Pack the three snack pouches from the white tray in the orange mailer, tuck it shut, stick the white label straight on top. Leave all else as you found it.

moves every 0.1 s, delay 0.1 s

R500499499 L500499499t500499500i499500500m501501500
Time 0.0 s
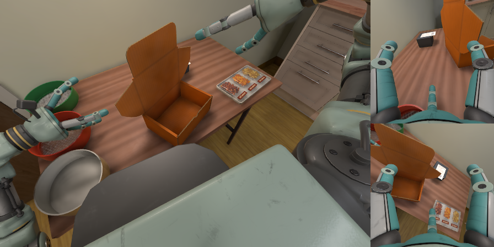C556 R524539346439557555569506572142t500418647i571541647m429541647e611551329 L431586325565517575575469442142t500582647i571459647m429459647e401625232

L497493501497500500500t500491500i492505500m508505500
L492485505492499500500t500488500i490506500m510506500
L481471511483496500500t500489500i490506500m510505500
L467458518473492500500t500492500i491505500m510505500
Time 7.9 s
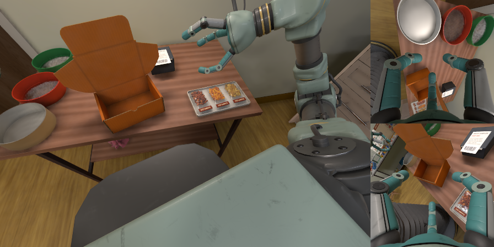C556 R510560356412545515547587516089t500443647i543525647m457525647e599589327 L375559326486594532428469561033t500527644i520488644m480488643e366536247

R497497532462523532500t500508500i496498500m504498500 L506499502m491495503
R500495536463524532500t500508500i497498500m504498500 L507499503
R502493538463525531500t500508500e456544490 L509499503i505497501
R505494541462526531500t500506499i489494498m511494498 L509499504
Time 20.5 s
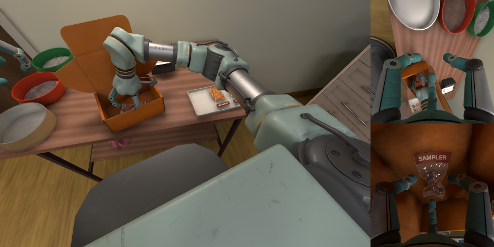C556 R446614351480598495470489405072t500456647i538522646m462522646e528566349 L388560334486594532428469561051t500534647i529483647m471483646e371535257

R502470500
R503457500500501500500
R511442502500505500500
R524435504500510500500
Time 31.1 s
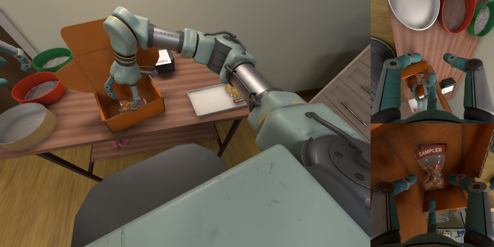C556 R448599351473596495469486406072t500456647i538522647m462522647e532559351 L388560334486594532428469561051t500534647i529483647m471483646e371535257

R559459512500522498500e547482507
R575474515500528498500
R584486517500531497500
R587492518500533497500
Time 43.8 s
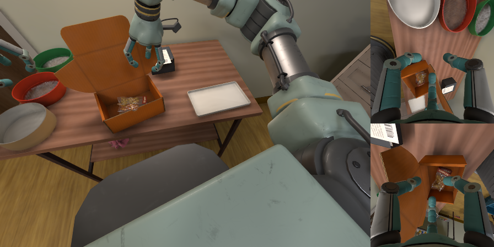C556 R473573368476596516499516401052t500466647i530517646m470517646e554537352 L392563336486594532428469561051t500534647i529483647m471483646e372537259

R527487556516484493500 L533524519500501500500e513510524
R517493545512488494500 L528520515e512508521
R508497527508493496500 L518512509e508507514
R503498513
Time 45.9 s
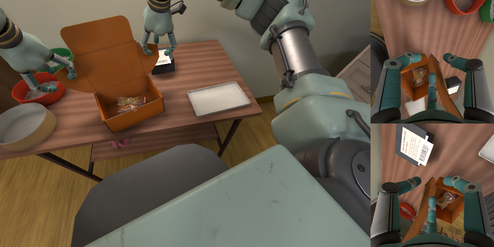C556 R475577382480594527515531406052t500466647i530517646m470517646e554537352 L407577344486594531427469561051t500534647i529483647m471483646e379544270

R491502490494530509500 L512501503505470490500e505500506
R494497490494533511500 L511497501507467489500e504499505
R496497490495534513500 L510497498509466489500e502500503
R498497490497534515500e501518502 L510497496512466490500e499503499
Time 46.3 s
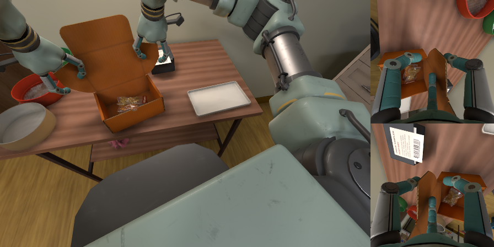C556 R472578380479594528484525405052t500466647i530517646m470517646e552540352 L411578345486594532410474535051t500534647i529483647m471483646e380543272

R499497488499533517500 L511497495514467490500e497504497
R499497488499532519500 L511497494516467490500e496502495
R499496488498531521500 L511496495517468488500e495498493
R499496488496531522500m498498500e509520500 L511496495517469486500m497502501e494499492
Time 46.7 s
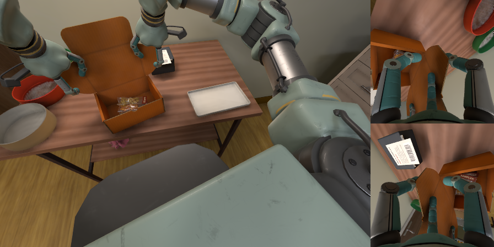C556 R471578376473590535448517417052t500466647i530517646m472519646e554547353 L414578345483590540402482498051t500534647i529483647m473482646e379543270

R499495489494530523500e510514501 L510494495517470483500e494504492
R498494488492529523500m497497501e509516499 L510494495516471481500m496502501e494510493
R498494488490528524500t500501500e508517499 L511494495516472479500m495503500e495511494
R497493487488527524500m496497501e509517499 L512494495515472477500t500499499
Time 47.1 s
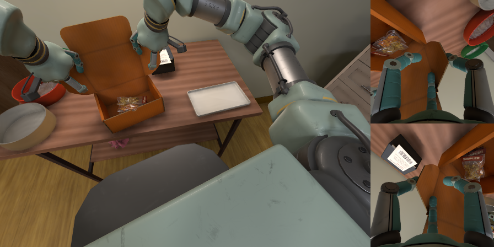C556 R470576373464584540422496437052t500466647i530517646m472518647e557551353 L417576344484585551406503465051t500535647i529483647m473481647e377544268

R496493486486526524500e507518499 L514493496514473476500m495503500
R494494483483525523500m496497500 L518495497512475474500m495503500
R487496478481523524500 L525496500511477472500t500498500m495504500
R481498475481520523500m496497500 L531498504511480471500
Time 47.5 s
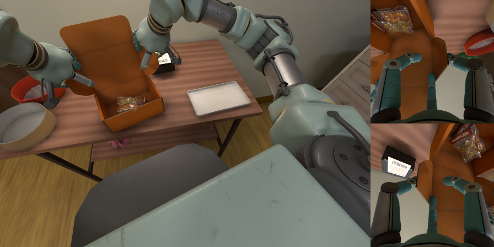C556 R468573369454580539413467464052t500465647i530517646m472518647e558556353 L422574343489580559424532443052t500535646i529483647m471482647e376550268

R482499479486514518500 L526499504508486478500t500497500
Rt500502499m500501499 L517499503m500499500
Rm502502499 Lm503498500
Rt500502500m502502500 L503499500m503498500
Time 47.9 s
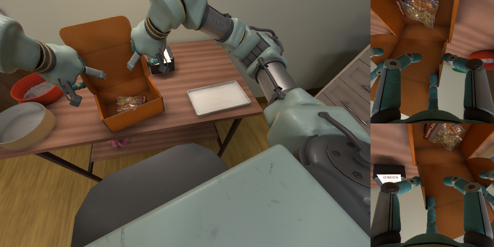C556 R463573363445576535416448483052t500466646i530517646m469515646e555562352 L429573344498577564443552436052t500534647i529483647m468485647e378556270

hold
hold
hold
R505500501505494496500 L496499496499506506500
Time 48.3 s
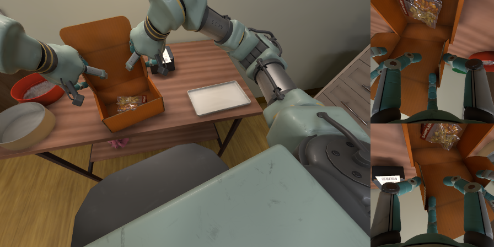C556 R463573363445576535417447483052t500466647i530517646m470517647e555562352 L430573345498576564443552436051t500533647i529483647m470483647e378556270

R510500504510488491500 L491500493498512513500
R514500507514483487500 L486500491496517519500
R515500509516481485500 L484501491496519521500
R514501511516480484500 L484501493495520522500
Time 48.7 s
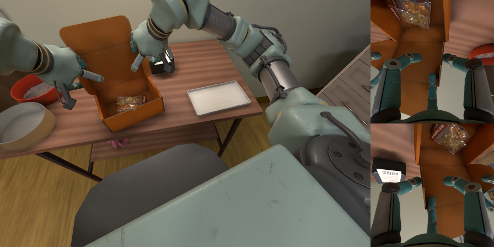C556 R466573365448578536415460465051t500467647i530517646m470517647e559559352 L426574343495578563427540445051t500533647i529483647m470483647e376552267

R512502511516480484500t500500499 L484501495494520522500
R510502512515480484500 L484502497493520522500t500501500
R509500511514481484500 L485500497494519520500
R511491506510486488500t500499501 L489490492495514515500
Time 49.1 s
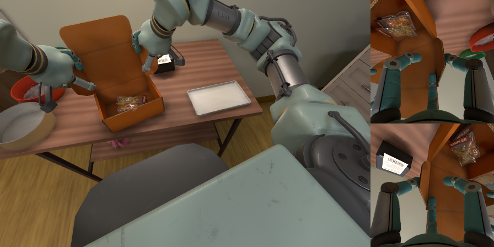C556 R470575369454580539421482442051t500467646i530517646m470517647e562553352 L421575341490580559410517461052t500534647i529483647m470483647e374547265

R515480501t500499501 L492476486498507507500
R519464501498495495500 L497454485501500497500
R520453506490494494500 L501437490503494488500e499470493
R513453515482492492500 L504428503504489480500e504472501
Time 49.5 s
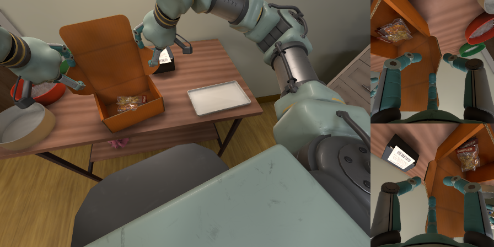C556 R475566370457583536425490435052t500466647i530517646m470517647e564546352 L419564338490580559408515465052t500534647i529483647m470483647e373540262

R505459523477489490500 L507427515506486475500e510478511
R498467527475488489500 L509433523506485472500
R496472527476488490500 L510439526506485472500
R496474525478490491500 L510443528506485472500
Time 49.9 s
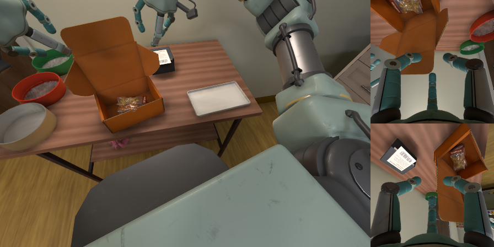C556 R476557377465593508431480430052t500466647i530517646m470517647e556533351 L422543344503578563422541453052t500534647i529483647m470483647e377534266

R497478520482492493500 L513450533506485470500
R498481515487494495500 L517457541506484467500
R499488509492496497500 L520473549505483466500
R500493505 L521487554504484466500
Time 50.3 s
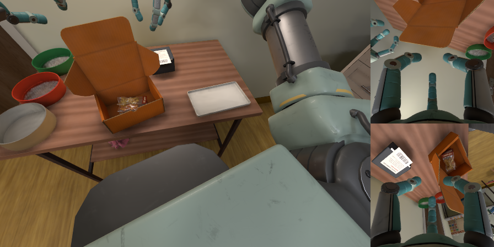C556 R475551383472595489435473429052t500466647i530517646m470517647e543523349 L427529356517570569450567445052t500534647i529483647m470483647e384534275

L519499549503487471500
L515505538502491478500
L509505523502494487500
L505503510
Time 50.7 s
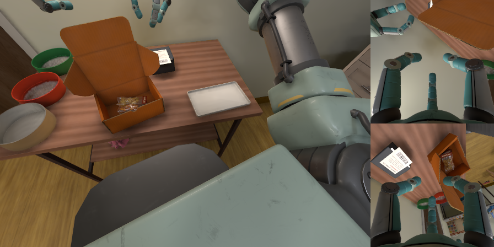C556 R475550383472595488436472429052t500466647i530517646m470517647e541521348 L432530370527563573476578442052t500534647i529483647m470483647e391541283

hold
hold
hold
Rt500496500i503502500m497502500 L501503498
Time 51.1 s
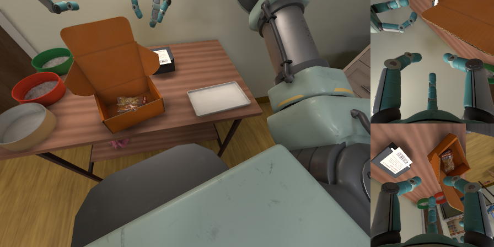C556 R475550383472595488436472429052t500466647i530517646m470517647e541521348 L433530371527562574479579442052t500534647i529483647m470483647e392542284

Rt500494500i505503500m495503500 L502507497500501500500
L502512495
L503515494500502500500
L505516491
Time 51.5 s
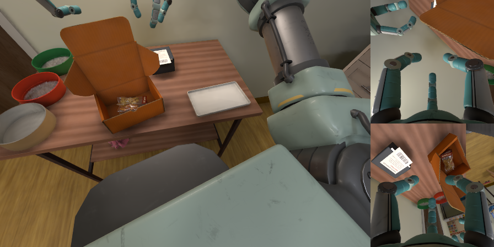C556 R475550383472595488436472429063t500460647i534520647m466520647e541521348 L433533370528562574478579442052t500534647i529483647m470483647e391545283

L507514487
L509510482
L511507478
L513505475
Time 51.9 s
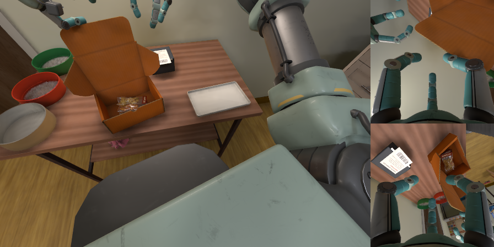C556 R475550383472595488436472429064t500460647i534520647m465520647e541521348 L436537366528562573478579443051t500533646i529483647m470483647e389549282

L514506475
L514508475
L513511476t500503501
L513514477t500505501
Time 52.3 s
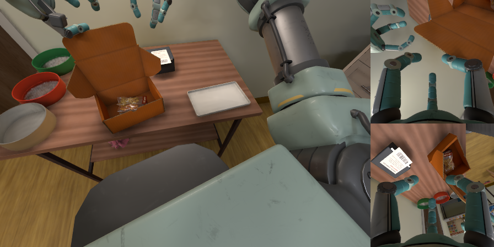C556 R475550383472595488436472429064t500460647i534520647m465520647e541522348 L440539358528562574478579443049t500530645i529483647m470483647e387551280

L512518479t500506502e499522498
L511522482t500508502e502528500
L510525485t500510503e504533501
L508529488t500512503e506534501
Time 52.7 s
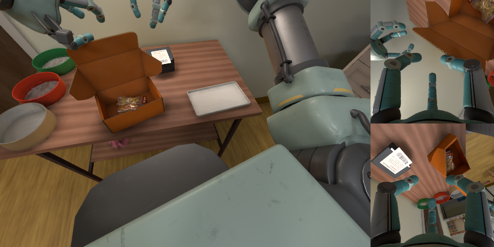C556 R475550384472595488436472429064t500460647i534520647m465520647e541522349 L443543352528562573477579442048t500528645i529483647m470483647e386556280

L506531491t500513503e505536499
L505530492t500510502e504535497
L505529492t500506501e504533496
L504529493t500503500
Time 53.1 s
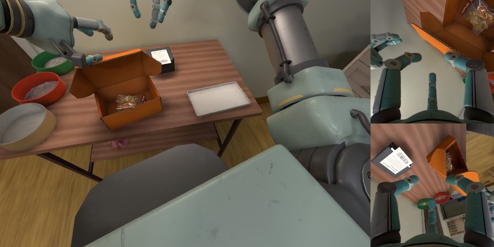C556 R475550383472595488436472429064t500460647i534520647m465520647e541522348 L445553349528562573478578442054t500537648i529483647m470483647e388566279

L503529496
L500529500t500503500
L499528504t500504501
L499522504t500504501
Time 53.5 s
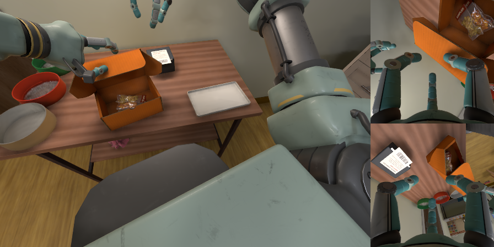C556 R475550383472595488436472429064t500460647i534520647m465520647e541522348 L445562349528562573478579443052t500534646i529483647m470483647e388574277

hold
hold
hold
hold
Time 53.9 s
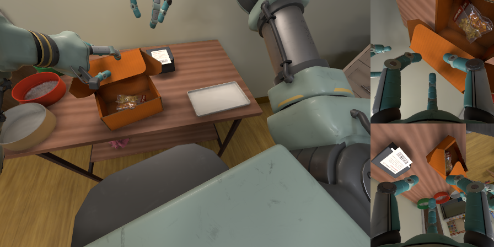C556 R475550383472595488436472429064t500460647i534520647m465520647e541522348 L445565349529562573478579442052t500534646i529483647m470483647e388577276

hold
L500487499t500512501i506497500m495497500
L501475498t500513501
L500463500t500512501m496497500
L499459502
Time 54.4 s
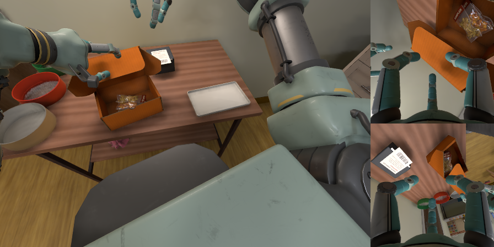C556 R475550383472595488436472429064t500460647i534520647m465520647e541522348 L445561349529562573478579442064t500543647i534481647m466481647e388572277

L496458507t500504500
L494460509500501501500t500501500
L490466507498505505500t500499500
L487473503496510511500t500497500
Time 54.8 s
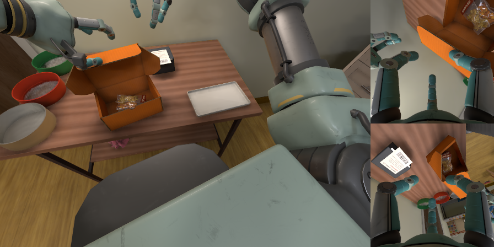C556 R475550383472595488436472429064t500460647i534520647m465520647e541522348 L444548352529562573477578442068t500547647i535480647m465480647e389561281

L482485500494517518500t500495500
L478496498492523523500t500495499
L475503498490527525500
R499499497 L474506498489530525500
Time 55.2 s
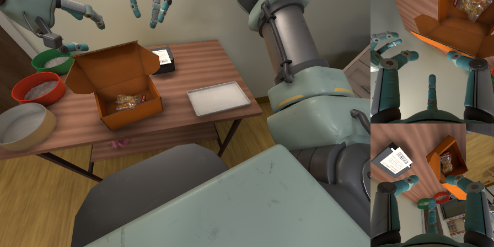C556 R475550383472595488436472429064t500460647i534520647m465520647e541522348 L438545352528572563452567444065t500541647i535480647m465480647e386549279

R494499493501500501500 L473507498488532524500
R487499486502500501500 L473508498488534523500
R476499476504501502500 L474508498488534521500
R467500469505501503500 L475508498489533518500
